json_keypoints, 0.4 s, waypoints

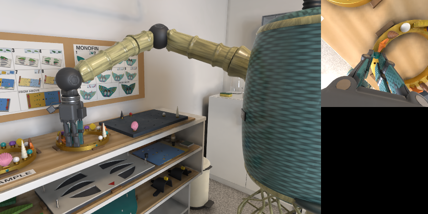R 796 7 872, 0 0 -100, 7 -100 0, 16. Base. Camera 332 661 1162, 19 -96 -21, -98 -20 0
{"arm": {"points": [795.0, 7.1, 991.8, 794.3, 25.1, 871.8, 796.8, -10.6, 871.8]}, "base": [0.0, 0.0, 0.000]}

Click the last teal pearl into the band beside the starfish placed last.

{"arm": {"points": [795.7, 7.3, 996.8, 795.1, 16.9, 876.8, 796.5, -3.1, 876.9]}, "base": [0.0, 0.1, 0.000]}
